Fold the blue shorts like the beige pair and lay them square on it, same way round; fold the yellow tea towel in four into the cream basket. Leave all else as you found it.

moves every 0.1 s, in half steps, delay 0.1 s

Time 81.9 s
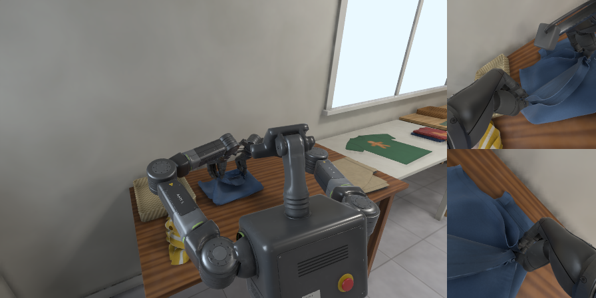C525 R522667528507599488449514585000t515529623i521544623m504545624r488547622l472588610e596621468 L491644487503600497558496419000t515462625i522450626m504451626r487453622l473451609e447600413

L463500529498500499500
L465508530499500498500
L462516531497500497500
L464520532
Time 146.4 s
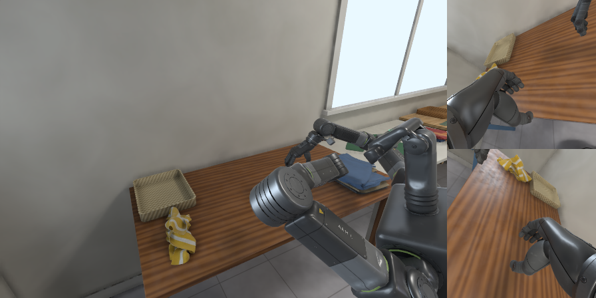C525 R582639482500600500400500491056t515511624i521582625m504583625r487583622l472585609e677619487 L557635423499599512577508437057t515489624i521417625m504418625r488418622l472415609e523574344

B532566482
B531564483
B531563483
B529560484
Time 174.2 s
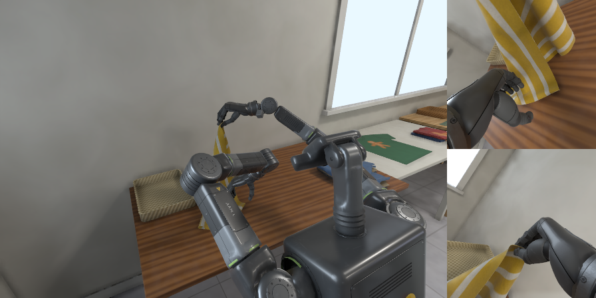C525 R496581492435574515427433516000t516537625i521551626m504549626r487547621l472549609e604602452 L515650451500600500591500458057t515489624i521417625m504418625r488418622l472415609e482584387

hold
R497498503500502500500 L501502504500498500500
R494498515501504502500 L501506513500496500500
R491500526501506502500 L500512523500492500500
R488502536501506502500 L498516531500490500500
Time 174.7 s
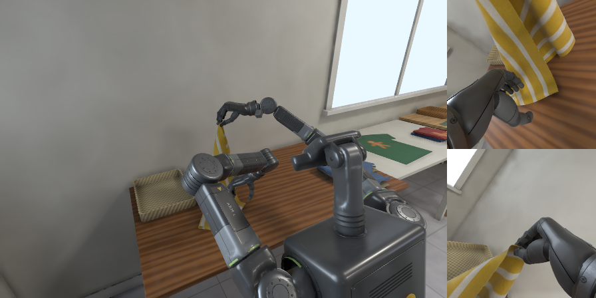C525 R495581494434574516428432517000t516537625i521551626m504549626r487547621l472549609e603602452 L515651453500600500591500459057t515489624i521417625m504418625r488418622l472415609e483585388

R487502540501508504500 L497518534500490500500
R486502542501508504500 L499518535500490500500e525518523
R486500542503510505500 L499518533500490500500
R487498540503510505500 L501518535502490501500
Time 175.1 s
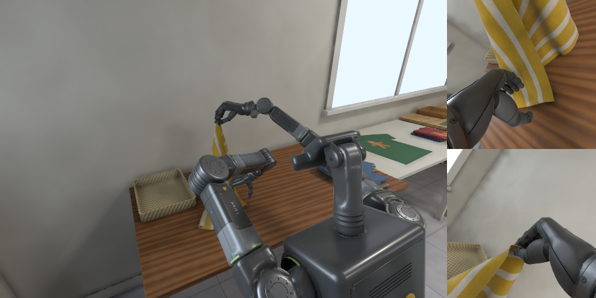C525 R493582503434572519431431520000t516537625i521551626m504549626r487547621l472549609e597602450 L515655460500600499594500466057t515489624i521417625m504418625r488418622l472415609e487588393

R487500540503510505500 L497518532502490501500
R487500540501508504500 L497518532502490501500
R489496534501506504500 L499514527500492500500
R493502519501506502500e424454438 L499510518500494500500
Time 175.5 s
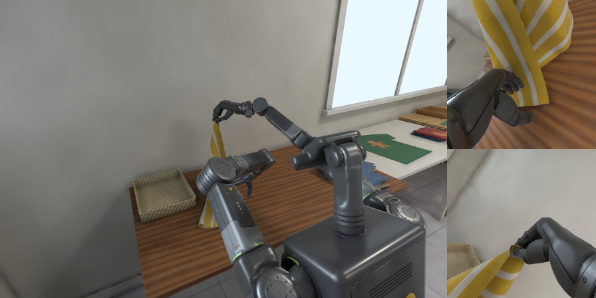C525 R490582512432570524434428524000t516537625i521551626m504549626r487547621l472549609e588600446 L514659467500600500596500473057t515489624i521417625m504418625r488418622l472415609e492593397

R497506503e452470456 L500502508
hold
hold
hold
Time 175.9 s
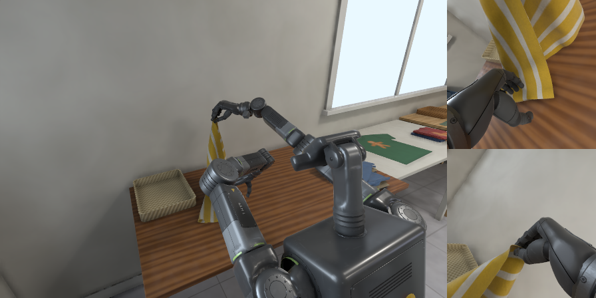C525 R489582513433569525435428524000t516537625i521551626m504549626r487547621l472549609e577593437 L514660469500600500597500474057t515489624i521417625m504418625r488418622l472415609e494595399

hold
hold
R504498493
R506496493
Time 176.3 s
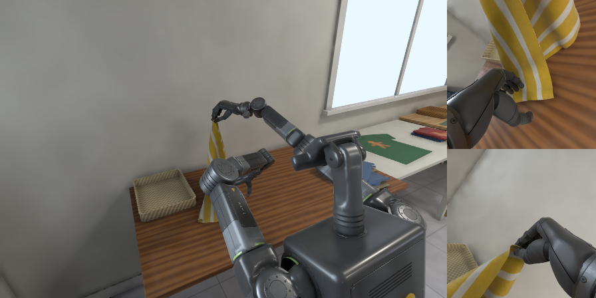C525 R489582514433569526435428525000t516537625i521551626m504549626r487547621l472549609e578593437 L514660469500600500597500474057t515489624i521417625m504418625r488418622l472415609e494595399

R506494493 L499498498
hold
hold
hold
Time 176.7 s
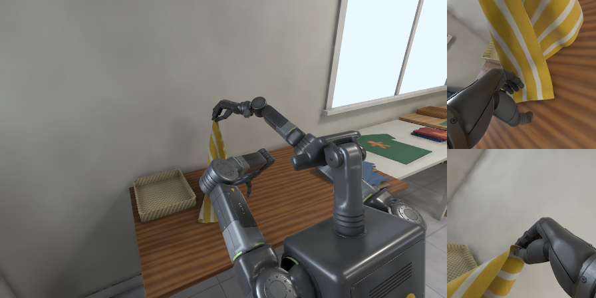C525 R489582514433569526435428525000t516537625i521551626m504549626r487547621l472549609e577592436 L514660469500600500597500474057t515489624i521417625m504418625r488418622l472415609e494595399

hold
hold
hold
hold
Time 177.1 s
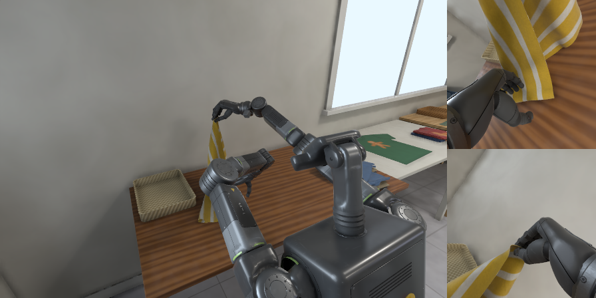C525 R489582514433569526435428525000t516537625i521551626m504549626r487547621l472549609e577592436 L514660469500600500597500474057t515489624i521417625m504418625r488418622l472415609e494595399

hold
hold
hold
hold
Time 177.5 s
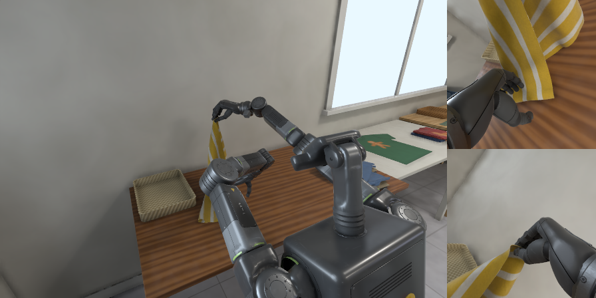C525 R489582514433569526435428525000t516537625i521551626m504549626r487547621l472549609e577592436 L514660469500600500597500474057t515489624i521417625m504418625r488418622l472415609e494595399

hold
hold
hold
R502490494501502502500e526526532
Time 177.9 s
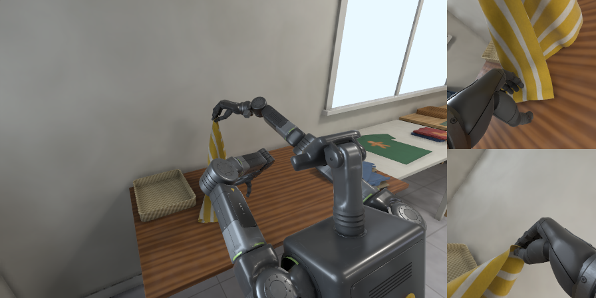C525 R489582514433569526435428525000t516537625i521551626m504549626r487547621l472549609e577592436 L514660469500600500597500474057t515489624i521417625m504418625r488418622l472415609e494595399

R500482492501504504500e545536549
R501476490502506507500
R499470487504506509500
R495460486506508510500
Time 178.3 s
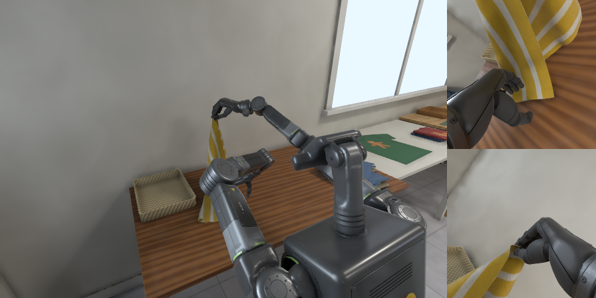C525 R489579514431567528438426526000t516537625i521551626m504549626r487547621l472549609e584597443 L514660470500600500597500474057t515489624i521417625m504418625r488418622l472415609e494595399

R495458486505510512500
R495460486505510512500
R497462489505510512500
R496460491506508510500
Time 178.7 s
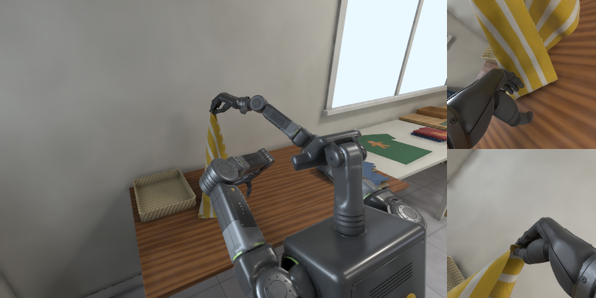C525 R488571512429561535445421527000t516537625i521551626m504549626r487547621l472549609e587597444 L514660469500600500597500474057t515489624i521417625m504418625r488418622l472415609e494595399

R497460489506508510500
R497466489506508508500
R498476491504506507500
R500486494
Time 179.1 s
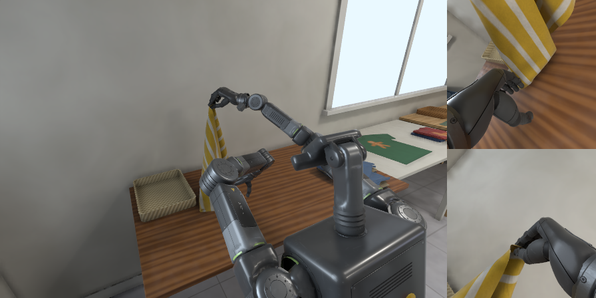C525 R487564511427555541452417527000t516537625i521551626m504549626r487547621l472549609e587595444 L514660469500600500597500474057t515489624i521417625m504418625r488418622l472415609e494595399

hold
hold
hold
hold
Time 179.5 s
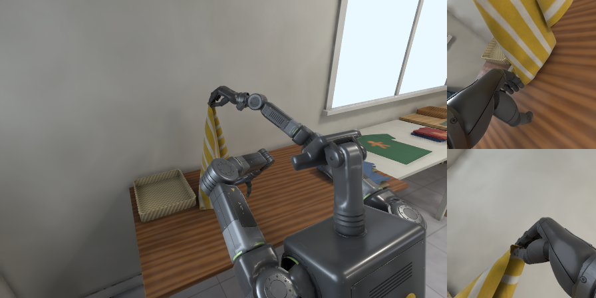C525 R486563511427554541453416527000t516537625i521551626m504549626r487547621l472549609e587594443 L514660469500600500597500474057t515489624i521417625m504418625r488418622l472415609e494595399

hold
R503500497
R501502496
hold
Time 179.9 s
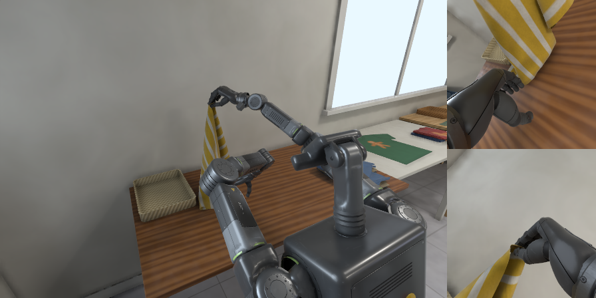C525 R486563511427554541453416527000t516537625i521551626m504549626r487547621l472549609e587595443 L514660469500600500597500474057t515489624i521417625m504418625r488418622l472415609e494595399

R502500494
hold
hold
hold
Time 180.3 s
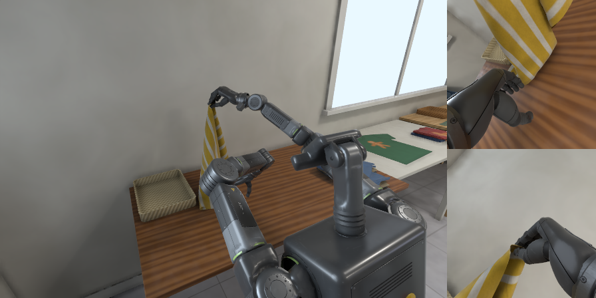C525 R486563511427554541453416527000t516537625i521551626m504549626r487547621l472549609e587595443 L514660469500600500597500474057t515489624i521417625m504418625r488418622l472415609e494595399

hold
hold
hold
hold
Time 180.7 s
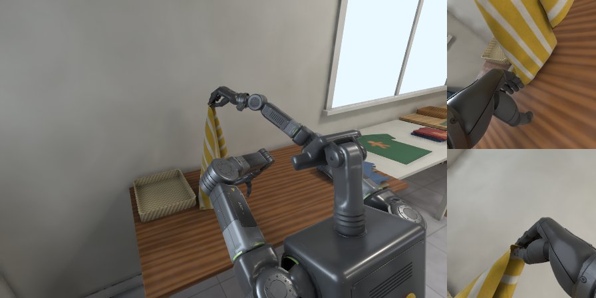C525 R486563511427554541453416527000t516537625i521551626m504549626r487547621l472549609e587595443 L514660469500600500597500474057t515489624i521417625m504418625r488418622l472415609e494595399

hold
hold
hold
hold
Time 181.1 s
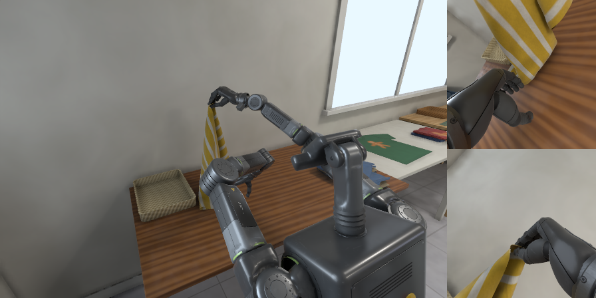C525 R486563511427554541453416527000t516537625i521551626m504549626r487547621l472549609e587595443 L514660469500600500597500474057t515489624i521417625m504418625r488418622l472415609e494595399

hold
hold
hold
hold
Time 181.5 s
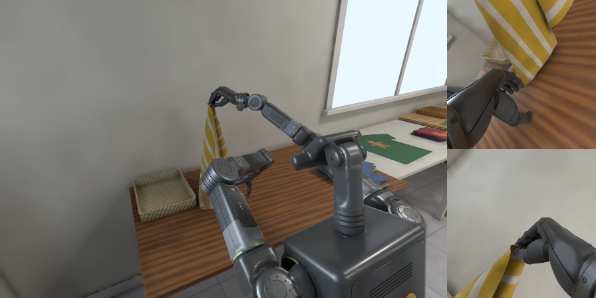C525 R486563511427554541453416527000t516537625i521551626m504549626r487547621l472549609e587595443 L514660469500600500597500474057t515489624i521417625m504418625r488418622l472415609e494595399

hold
hold
hold
hold
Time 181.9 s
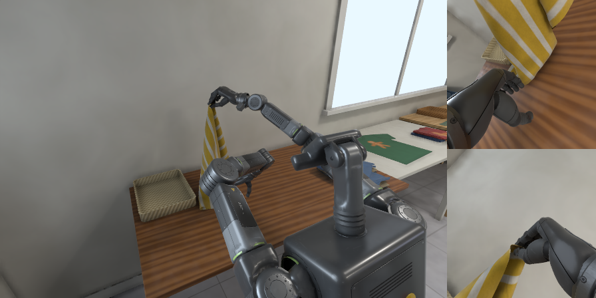C525 R486563511427554541453416527000t516537625i521551626m504549626r487547621l472549609e587595443 L514660469500600500597500474057t515489624i521417625m504418625r488418622l472415609e494595399

hold
hold
hold
R506492493500502500500 L501494490500502500500
R513484491501504498500 L502490484500504500500
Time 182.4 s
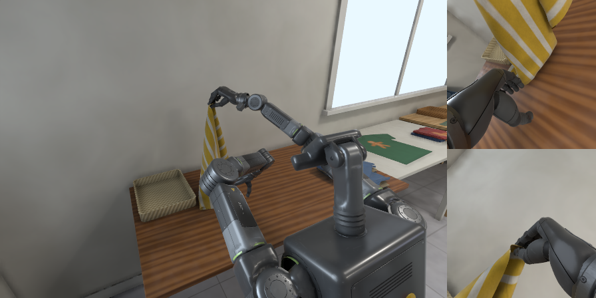C525 R486563511427554541453416527000t516537625i521551626m504549626r487547621l472549609e587595443 L514660469500600500597500474057t515489624i521417625m504418625r488418622l472415609e494595399

R523472485499506498500 L503486474500506500500
R530462481499508498500 L504484464501510498500
R537458477497508497500 L504480455501512498500
R540456474497510495500e542462497 L503478451500514500500e471472469
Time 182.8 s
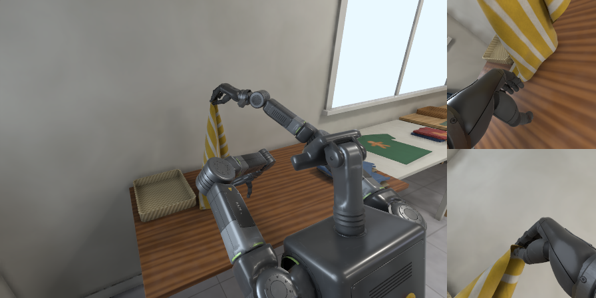C525 R490559510429556543453417529000t516537625i521551626m504549626r487547621l472549609e591592444 L515658465500600500595500470057t515489624i521417625m504418625r488418622l472415609e491592397

R542464468498510493500 L505480450500514500500
R545472465498512493500 L505480450500514500500
R544484460493512494500 L504480454500512500500
R542490460493514494500 L504482455500512500500
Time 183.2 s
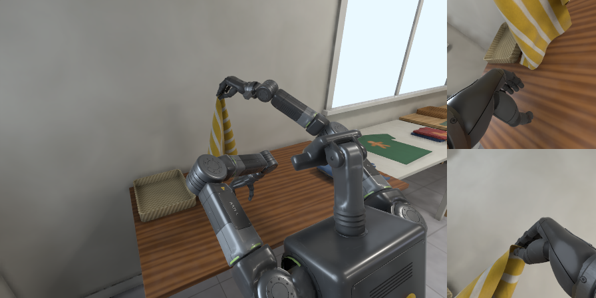C525 R498552505434559547452419534000t516537625i521551626m504549626r487547621l472549609e601584444 L516655456500600500592500461057t515489624i521417625m504418625r488418622l472415609e485587391

R543492458491514494500 L506482456500512500500
R545492456494514492500 L506482454500512500500
R546490454494514492500e543474487 L504482454498512499500
R544490452494514492500e540472484 L506484456498512499500e484482475
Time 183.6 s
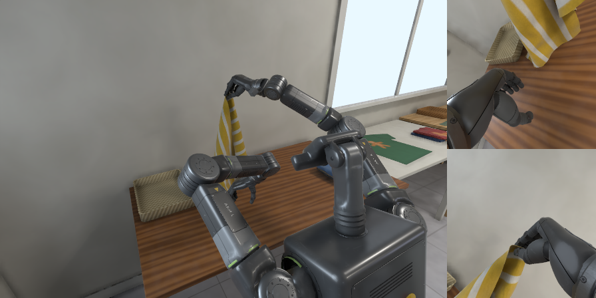C525 R507551497442564550453423542000t516537625i521551626m504549626r487547621l472549609e611580443 L516651447500600501589500454057t515489624i521417625m504418625r488418622l472415609e480583386

R545492448491512494500e537474485 L505484458500512500500
R548492447491512494500e537476485 L505484460500512500500
R548496445492514492500 L505486460500512500500
R546494444492514492500 L504488462500512500500
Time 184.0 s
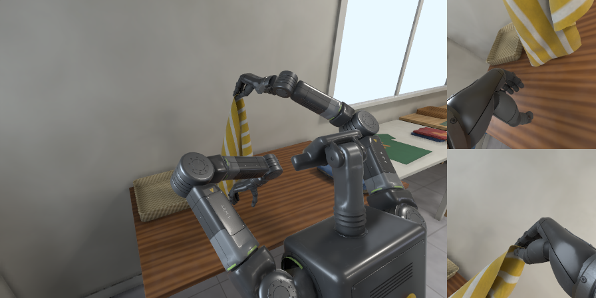C525 R516550488449568552453427550000t516537625i521551626m504549627r487547621l472549609e620575440 L517649439500600501585500447057t515489624i521417625m504418625r488418622l472415609e477580380

R541494447494512492500 L503488466500512500500
R536494452495510495500 L504490470498510499500
R526498464495508495500 L504492478
R519498474 L502496486500504500500
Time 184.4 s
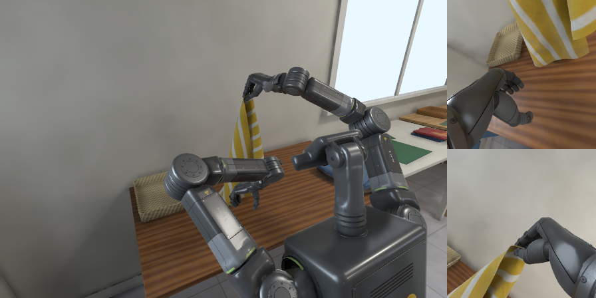C525 R525550478457573553455431557000t516537625i521551626m504549627r487547621l472549609e626571437 L518647433500600500580500440057t515489624i521417625m504418625r488418622l472415609e474578376

R511498484499502498500 L502496492
hold
hold
hold
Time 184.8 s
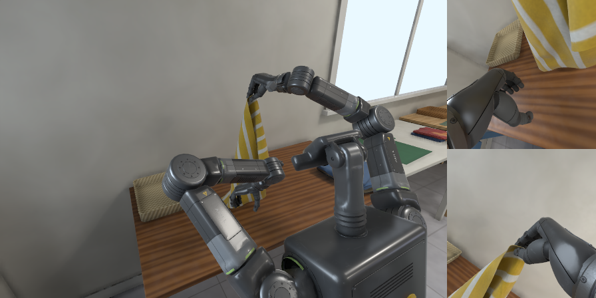C525 R527550475459574553455433559000t516537625i521551626m504549627r487547621l472549609e627570436 L519646431500600500579500439057t515489624i521417625m504418625r488418622l472415609e473578375

hold
hold
R499498498
R496496499
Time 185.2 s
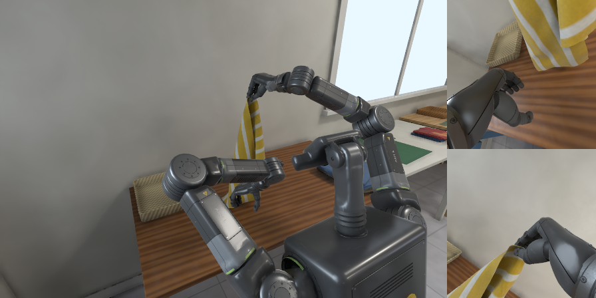C525 R527550475459574553455433559000t516537625i521551626m504549627r487547621l472549609e627570436 L519646431500600500579500439057t515489624i521417625m504418625r488418622l472415609e473578375

hold
hold
hold
hold
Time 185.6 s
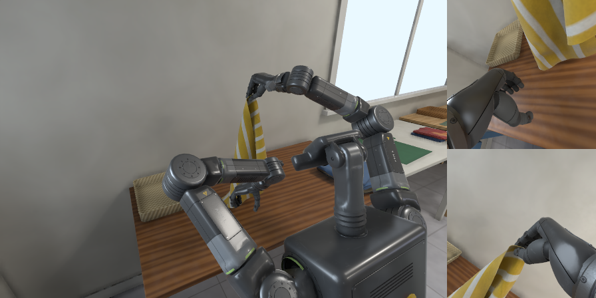C525 R527550475459574553455433559000t516537625i521551626m504549627r487547621l472549609e627569436 L519646431500600500579500439057t515489624i521417625m504418625r488418622l472415609e473578375

hold
hold
hold
hold
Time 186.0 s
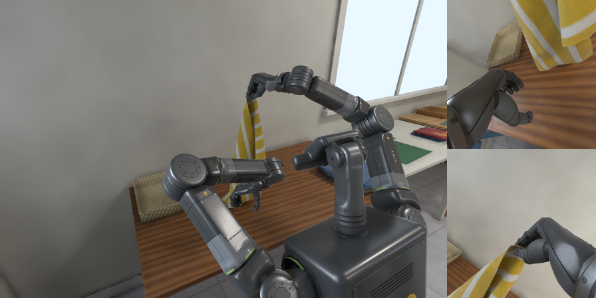C525 R527550475459574553455433559000t516537625i521551626m504549627r487547621l472549609e627569436 L519646431500600500579500439057t515489624i521417625m504418625r488418622l472415609e473578375

hold
hold
hold
hold
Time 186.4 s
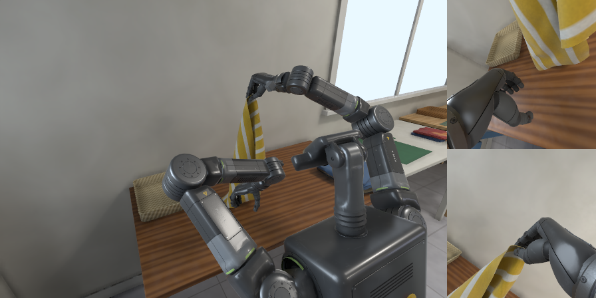C525 R527550475459574553455433559000t516537625i521551626m504549627r487547621l472549609e627569436 L519646431500600500579500439057t515489624i521417625m504418625r488418622l472415609e473578375

hold
hold
hold
hold
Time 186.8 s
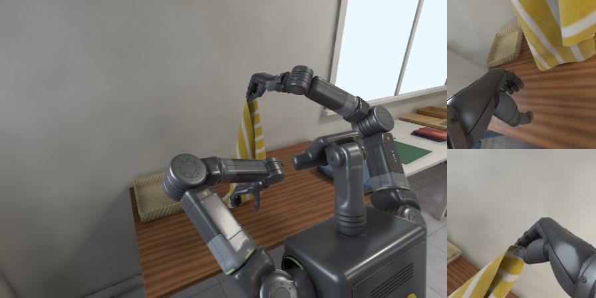C525 R527550475459574553455433559000t516537625i521551626m504549627r487547621l472549609e627569436 L519646431500600500579500439057t515489624i521417625m504418625r488418622l472415609e473578375

hold
hold
hold
hold
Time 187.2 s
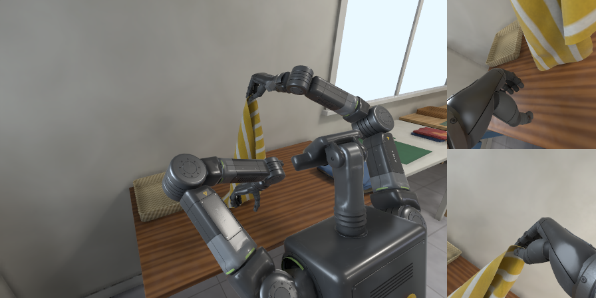C525 R527550475459574553455433559000t516537625i521551626m504549627r487547621l472549609e627570436 L519646431500600500579500439057t515489624i521417625m504418625r488418622l472415609e473578375

hold
hold
hold
hold
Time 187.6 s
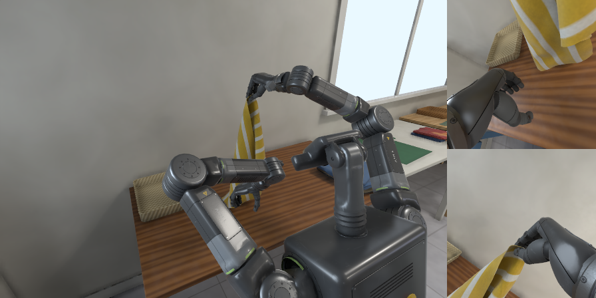C525 R527550475459574553455433559000t516537625i521551626m504549627r487547621l472549609e627570436 L519646431500600500579500439057t515489624i521417625m504418625r488418622l472415609e473578375

hold
hold
hold
hold
